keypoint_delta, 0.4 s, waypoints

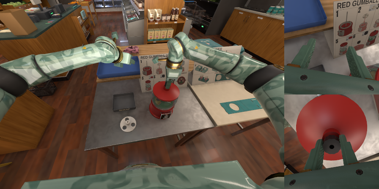R 143 372 384, 0 100 0, 11 0 99, 30. L -83 301 503, 27 64 72, 94 -1 -34, 60. Base. Camera 633, 0 77 64, 100 0 0

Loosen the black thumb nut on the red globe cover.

R502500501521500536481500464 L501501501500498500499499499 B500499500
